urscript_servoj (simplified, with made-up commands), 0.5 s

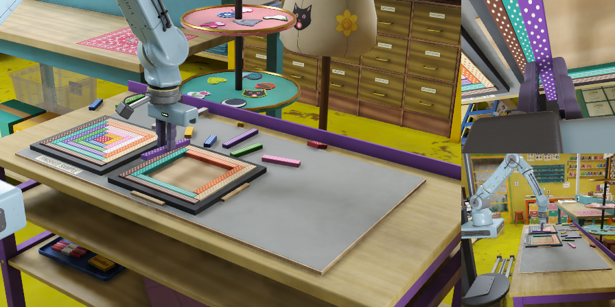R joints 20 43 6 111 -18 35 -16, 512 -132 791, -6 0 -100, -1 -100 0, 15. Torso joints 475. Base. Camera -443 -1037 1352, 72 55 -41, 61 -80 -1
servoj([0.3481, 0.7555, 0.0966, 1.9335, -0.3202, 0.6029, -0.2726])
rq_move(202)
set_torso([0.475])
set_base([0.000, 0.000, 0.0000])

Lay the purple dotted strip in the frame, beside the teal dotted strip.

servoj([0.3413, 0.7837, 0.0927, 1.9287, -0.3194, 0.5748, -0.2646])
rq_move(255)
